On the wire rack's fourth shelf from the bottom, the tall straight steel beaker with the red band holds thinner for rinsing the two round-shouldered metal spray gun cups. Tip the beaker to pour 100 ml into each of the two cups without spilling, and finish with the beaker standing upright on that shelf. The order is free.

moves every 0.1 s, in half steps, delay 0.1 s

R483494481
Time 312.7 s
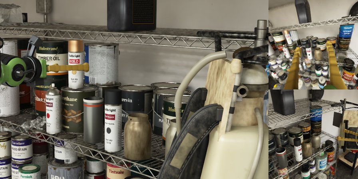C509 R454541581550508586586492450096e356600416

R476492478502500498500
R469488481
R466488493504498496500
R478494522504496496500
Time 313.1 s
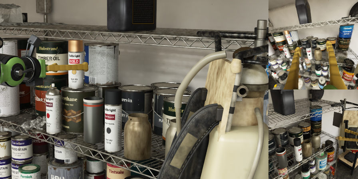C509 R450539578549505587587491452096e356602413

R488500545506494498500
R497502560506492498500
R504506573506492496500
R512508581506492496500
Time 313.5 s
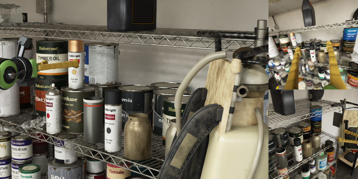C509 R443537583545499589589491455096e363596417

R521512588508492499500
R503508566508494497500e534504479
R481502539510496497500e534508473
R466502525510498497500e540504479
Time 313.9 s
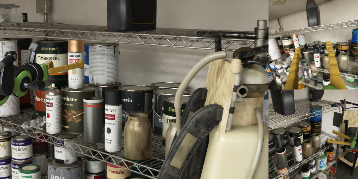C509 R447541603540493591591493459096e370593419

R452504518508498497500
R439504511506500496500
R443510511
R471522536502500500500
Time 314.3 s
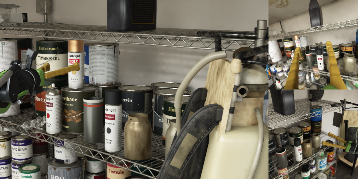C509 R439543607540488591591493459096e380594415

R490530549
R504534550498502502500
R512532547
R519530544496500504500
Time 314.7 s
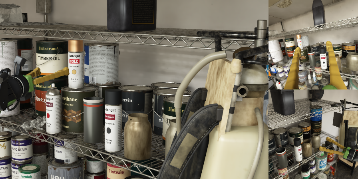C509 R433548612541487590590494458096e384589423

R523526540
R514514523
R498502502
R487494489500500500500
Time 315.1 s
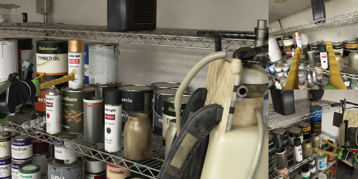C509 R438553620541490590591494458096e385587425

hold
hold
R464492477500502500500
R468504495500504504500
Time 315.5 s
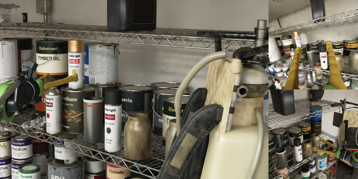C509 R436552618542491590590495457096e389591419

R498524544495508510500
R518542578489510515500
R528556597480512520500
R534564603476514522500
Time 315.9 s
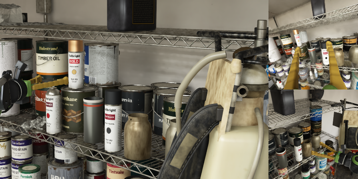C509 R431558626549500587587500451096e391582435

R540566607472514524500
R523558592472512524500
R499546562472510522500
R483536543472508520500
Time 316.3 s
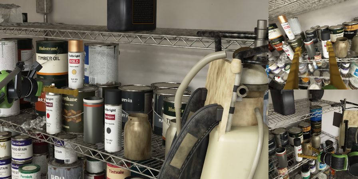C509 R440573650555527579582503442096e395575456

R468528528474506518500
R453518512477506516500
R472526528474506518500
R505544561472504520500
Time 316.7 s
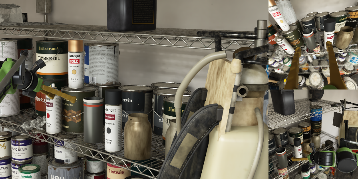C509 R433579656554549569578501438096e396573471

R520550572474504520500
R525544566476504520500
R520536552479502516500
R511530541483500513500
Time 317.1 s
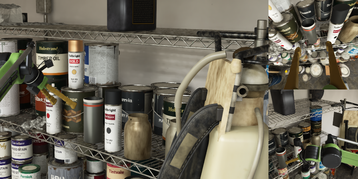C509 R436589669547567557577500436096e397573494

R499516518489500509500
R483498493496500506500
R459478465500500500500
hold
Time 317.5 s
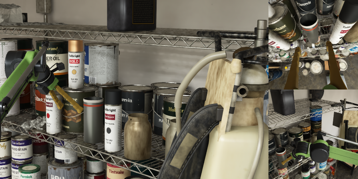C509 R435591671544572553577500436096e397573496

R504502506
hold
hold
R513508511
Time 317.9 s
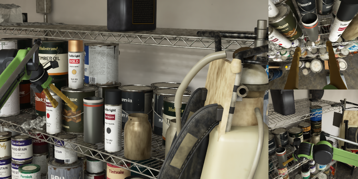C509 R437592674544573552577500436096e397573500

R504508504
R494506496
R494508498
R526530530500500500500
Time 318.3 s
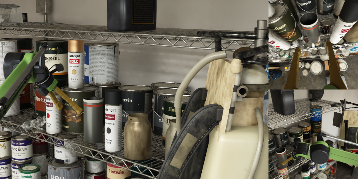C509 R438595675544572553577500436096e397573499

R542542550
R544542550498502502500
R537536539
R520526524500500500500
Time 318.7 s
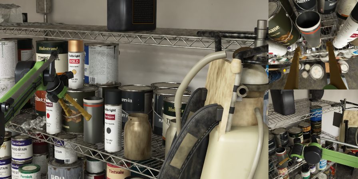C509 R449605688544574551576500435096e399575509

R505514512
R518520524
R524522528
R513514515
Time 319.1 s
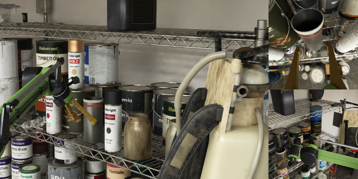C509 R453610693544574552576500436096e400576514

R498500500
hold
R502502504
hold
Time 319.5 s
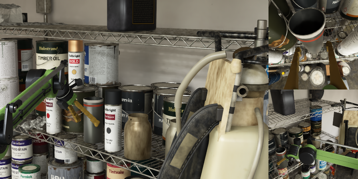C509 R454611694544573552576500436096e401577515

hold
hold
hold
R494496498
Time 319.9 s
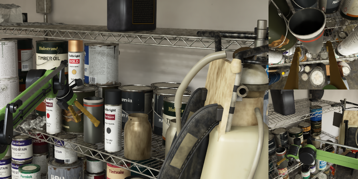C509 R454611693544573552576500436096e401577515

R494494498
R496496498
hold
hold
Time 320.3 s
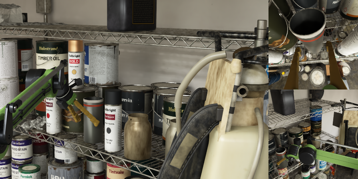C509 R453610693544573552576500436096e400577515

R496498498
R500500500
R504500504
R509504511
R515506515
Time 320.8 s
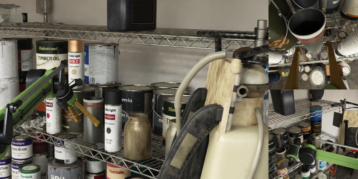C509 R454611694544573552576500436096e401577517

R515504513
R509502509
R504500504
hold
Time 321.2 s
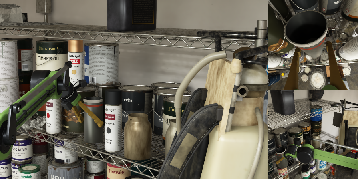C509 R457612697544573552576500436096e402578520

hold
R496498496500500500460
R496498498500500500460
R498498498500500500460
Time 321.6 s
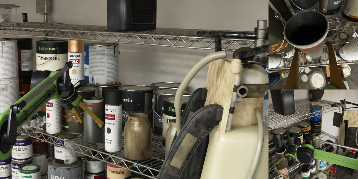C509 R458613697544573552577500436094e402578520

R498496498500500500460
R496496498500500500460
R496496498500500500490
R496496498500500500490
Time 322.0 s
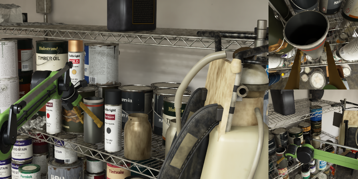C509 R458613697544574552577500436079e402578520

R496496498500500500490
hold
hold
hold
hold
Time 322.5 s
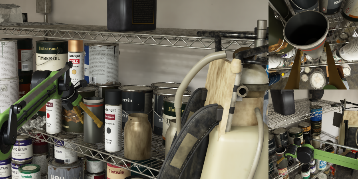C509 R458613698544574552577500436078e402578520

hold
hold
R496496496
R496494496
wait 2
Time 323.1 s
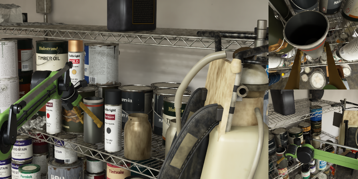C509 R458613697543574552577500436078e402578520

hold
R494490496
R494486494
R491480487
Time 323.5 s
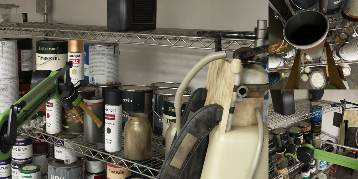C509 R457612697543574552577500436078e402578520

R487476481498498500500
R482474472
R479476466498498498500
R477478456496498498500
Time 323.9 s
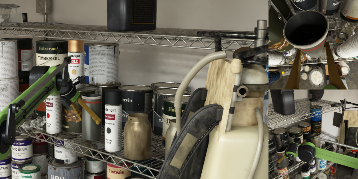C509 R455608693543574551577499436078e401577515

R476480450494496500500
R474480444494496500500
R475480436492496497500
R478478430492496497500
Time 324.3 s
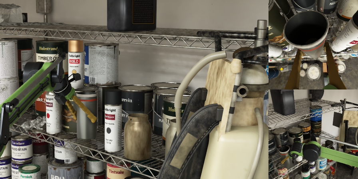C509 R451604682542576549579496439078e399574505

R484478426492496497500
R494480421492496495500
R501478418491494493500
R509474416491494493500
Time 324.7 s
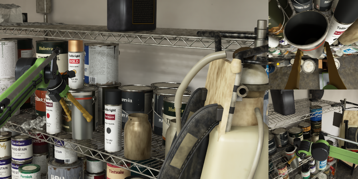C509 R449601666543578546581490442078e397573491

R519472419491494493500
R528474420489496493500
R534474422487496491500
R542474427487496491500
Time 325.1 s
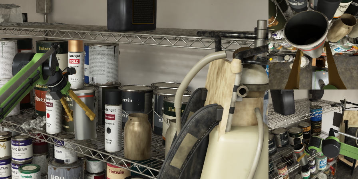C509 R455596648545579542583481447078e395572480

R548474430485496491500
R555474436483494491500
R561476443481496490500
R566478449479496490500
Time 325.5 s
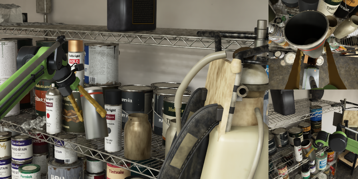C509 R468591634548581535584470454078e394572477

R568478455479496490500
R571480464479498490500
R573482470477498490500
R568486475477496492500
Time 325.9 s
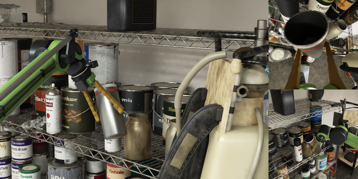C509 R484587626553582523582458462078e396572482

R566488479477496492500
R561488485479498492500
R557490489478500494500
R551490492480498494500
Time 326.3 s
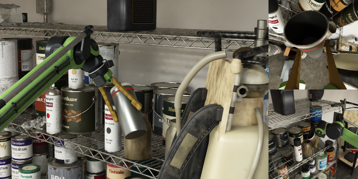C509 R499586622556582510581448473078e400573492

R547490494482498495500
R541492493484498495500
R537494495486498495500
R531494494488500495500
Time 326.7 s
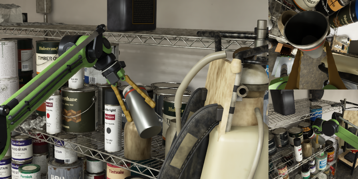C509 R509585621559581500580442481078e405574500

R523494494490500497500
R516494497492500497500
R514494497492498497500
R508494497494498498500
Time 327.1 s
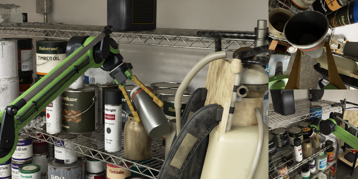C509 R515585621560580495578440486078e407575504

R502496496
hold
R498494498
hold
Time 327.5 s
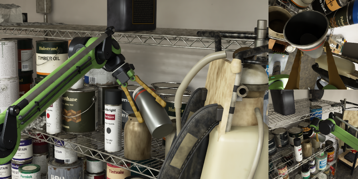C509 R516585621561579494578439487078e408575504

hold
R496496496494500496500
R496496496489500493500
R496500498485500493500
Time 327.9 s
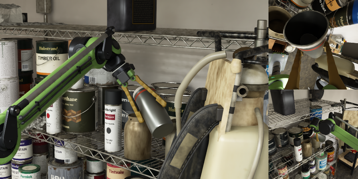C509 R517585621562578492577437489078e408575505

R494504498483500493500
R494504496481500492500
R496504498481502492500
R496500498481502492500
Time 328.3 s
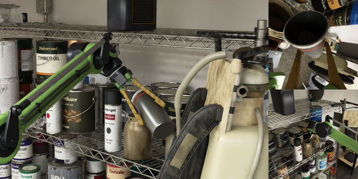C509 R516586620567572481573432498078e408575508

R496494500483500493500
R494488498485500491500
R496488498485500493500
R496488500488500495500
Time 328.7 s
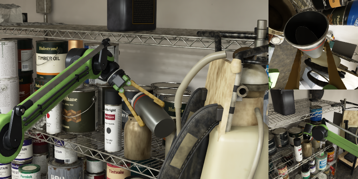C509 R516586620571565472569428507078e409576511

R496490500490500495500
hold
R496494498496500498500
R496492498496500498500
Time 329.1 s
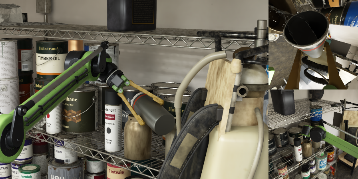C509 R516585621573561468567426511078e409577513

R496492500496500498500
R496492498496500498500
R496492498496500498500
R496492500496500498500
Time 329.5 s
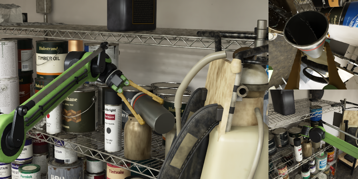C509 R516584621574559466566426514078e409577514

R496492500496500498500
R496494498496500498500
R496494498496500498500
R496492498496500498500
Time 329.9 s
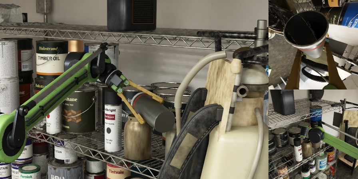C509 R516584621574557464565425516078e409577514

R496490500496500498500
R496490500496500498500
hold
R496496498502500500500
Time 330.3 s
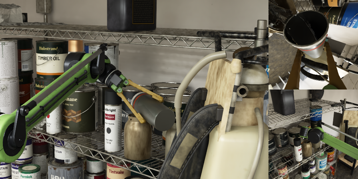C509 R516583621575555463564425518078e409577515

R496500496508500503500
R496504494516500505500
R496508494519500508500
R498510494521500510500
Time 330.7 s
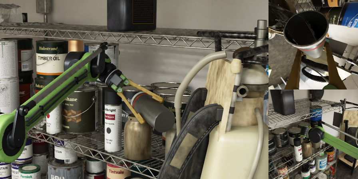C509 R516584621573560467566426512078e409576513

R498510496521500510500
R498504496519500508500
R496498496514500505500
R501492490508498503500
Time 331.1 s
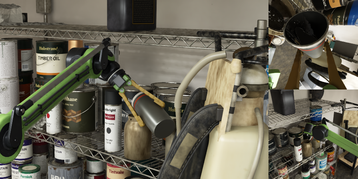C509 R516587620568570478572430501078e408576509

R509490483502498498500
R522482470502498496500
R535478461504496494500
R552478452507496493500
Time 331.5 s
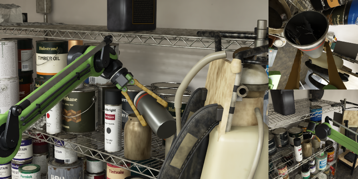C509 R521585616569570480571430500078e407575504

R564480451509494491500
R574488458509494491500
R579496462507494491500
R581502468507494491500
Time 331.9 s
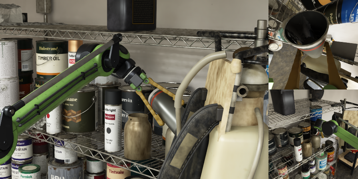C509 R537582607573567488567426498078e407574499

R578508472507496493500
R570512480504496494500
R557514489
R539510493
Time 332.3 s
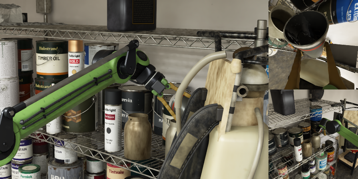C509 R554585603576564493564423498078e410574499

R522504496
R508500495500498500500
hold
hold
